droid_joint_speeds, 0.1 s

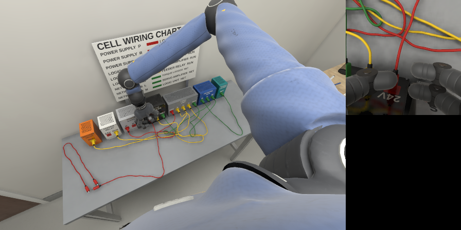R joints 93 26 -120 109 -69 -9 75, 668 -139 74, 2 -14 -99, -11 98 -14, 15, tips 0 -19 158, 15 19 160, -15 18 160. Torso joints 840. Base. Head -26 52. Camera 126 -39 829, 56 -27 -79, -44 -90 0

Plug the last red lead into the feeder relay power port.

[0.05, -0.23, 0.05, 0.26, 0.04, -0.12, -0.80, 0.86, 0.000, -0.021, 0.000, 0.000, 0.016, 0.000, 0.000, 0.021, 0.000, -0.002, 0.000, 0.000, 0.00, 0.00, 0.00]
